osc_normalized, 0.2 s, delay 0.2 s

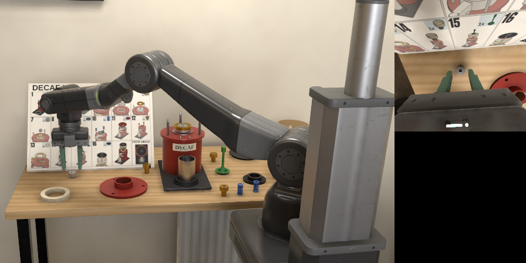R 569 551 44, 0 0 -100, -2 -100 0, 39. Base. Camera -926 435 652, 93 -18 -32, -18 -98 3

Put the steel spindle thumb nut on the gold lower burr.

[-0.001, 0.008, -0.081, 0.000, 0.000, 0.000, 0.68, 0.000, 0.000, 0.000]
